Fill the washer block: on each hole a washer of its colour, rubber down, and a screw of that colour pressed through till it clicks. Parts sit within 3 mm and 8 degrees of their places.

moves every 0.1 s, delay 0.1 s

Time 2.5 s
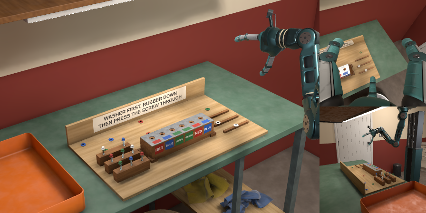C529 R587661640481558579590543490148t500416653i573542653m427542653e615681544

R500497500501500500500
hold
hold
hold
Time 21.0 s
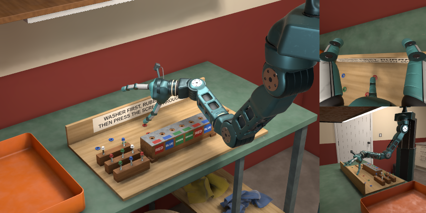C529 R482719657433558547572566521148t500416653i573542653m425543652e561706575

hold
R500497499499500499500t500503500i498499500m503498500
R500494497498500497500t500509500i493496500m508496500
R500492494497500495500t500512500i490494500m510494500
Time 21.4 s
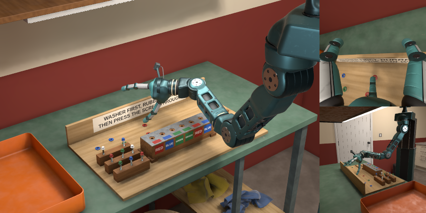C529 R482719657433558546572566521148t500417653i572542653m428542653e561706575

R501493492495500493500t500510500i490495500m510494500
R502495490494500491500t500507500i491495500m510494500
R502497489494500490500t500505500i491495500m510494500
R502501489493500489500t500505500i491495500m510494500
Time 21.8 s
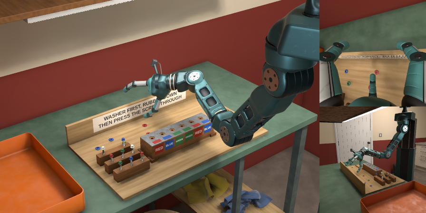C529 R482716654439567542578560517122t500430653i560535653m440534653e559705575

R502504490492500489500t500506500i491495500m510494500
R502507492492500488500t500507500i490495500m510494500
R501508493492500488500t500508500i490494500m510494500
R500509494492500488500t500509500i490494500m510494498
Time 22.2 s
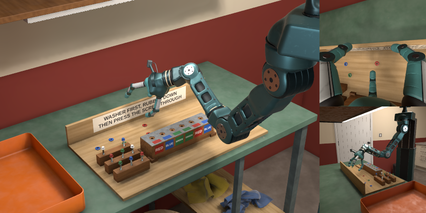C529 R483718649451580534587548511099t500438653i549528653m453527653e556703577

R500510495491500487500t500509500i490494496m510494493
R500510496491500487500t500508500i490494490m510494488
R499510497492500488500t500509499i490494486m511494486
R499512498492500488500t500512494i490494488m510494491
